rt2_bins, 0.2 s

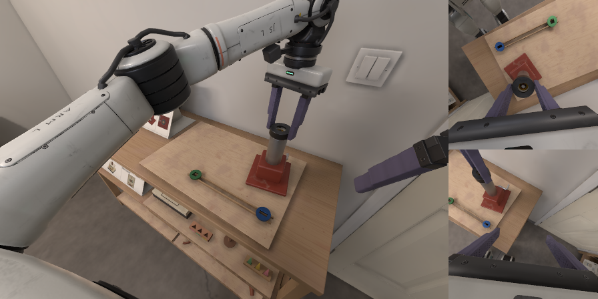R 399 -189 241, 38 7 -92, 17 -98 0, 128. L 567 19 200, 0 0 -100, 49 87 0, 59. Base. Head 21 41. Camera 149 30 461, 71 27 -65, 35 -94 0

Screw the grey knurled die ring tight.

0 128 128 128 128 128 128 0 128 128 128 128 128 128 112 128 128 128 128 128
